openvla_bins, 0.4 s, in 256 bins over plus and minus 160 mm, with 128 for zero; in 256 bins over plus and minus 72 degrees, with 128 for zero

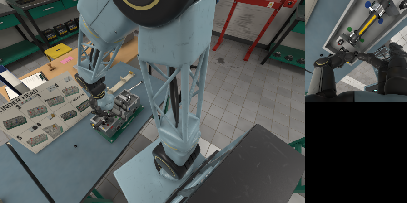R -245 77 729, 0 61 79, 100 -4 3, 5, tips 0 -16 158, 30 101 174, 0 13 161, -30 95 176. Base. Camera 780, 0 -61 -79

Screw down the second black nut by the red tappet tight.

128 128 128 128 153 160 0 128 128 128 128 128 128 128 128 128 128 128 128 128 128 128
